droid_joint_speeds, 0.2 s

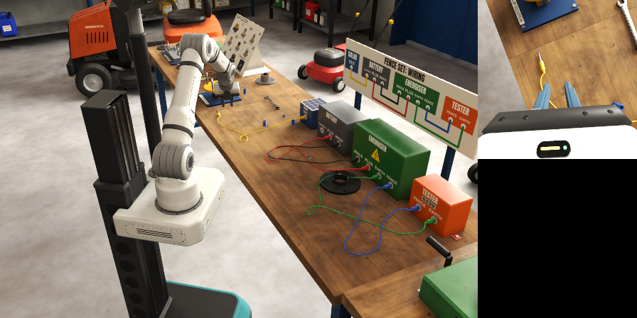R joints -90 41 86 16 30 -32, 29 699 945, -13 40 -91, 94 33 1, 28. Torso joints 495. Base. Camera 608 -1095 1801, -24 82 -53, 96 26 -5

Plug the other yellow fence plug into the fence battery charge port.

[-0.14, 0.23, -0.27, 0.25, 0.15, -0.57, 0.74, 0.000, 0.000, 0.000, 0.00]
